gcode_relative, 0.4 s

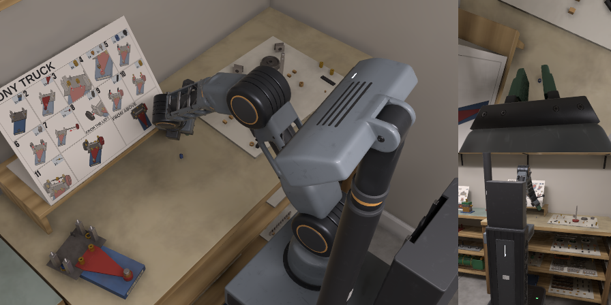R 572 -69 102, 27 -45 -85, -87 -50 -1, 26. Base. Camera -205 616 1186, 43 -49 -76, -75 -66 0

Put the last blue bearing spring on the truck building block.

G91 G1 X-5.5 Y10.3 Z-35.3
